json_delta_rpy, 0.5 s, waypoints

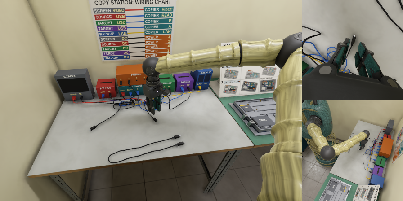R 663 -219 885, -7 -2 -100, -34 94 0, 26. Base. Head -18 40. Camera 131 -27 1412, 73 -24 -64, -31 -95 0

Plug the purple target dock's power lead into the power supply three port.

{"arm": {"position": {"x": 6.1, "y": 2.2, "z": -66.1}, "rotation": {"roll": -0.2, "pitch": -0.2, "yaw": 0.6}}}
